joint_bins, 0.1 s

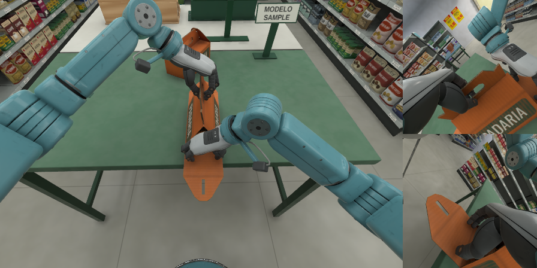R joints 50 23 -50 114 55 -79 -29, 441 -9 18, 21 0 -98, -1 100 0, 57, tips 15 11 124, 21 82 126, 4 83 125. L joints 81 14 -53 71 88 -79 -42, 571 -4 131, 0 -10 -99, -1 99 -10, 0, tips 16 -41 123, 22 -54 124, 4 -55 124. Torso joints 221. Base. Head 0 53. Camera 179 0 466, 61 0 -79, 0 -100 0

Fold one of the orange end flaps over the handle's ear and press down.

128 128 128 127 128 129 127 152 128 128 128 128 128 128 128 128 128 127 128 128 127 128 129 127 0 128 128 128 128 128 128 128 128 128 128 128 128 128 128 128
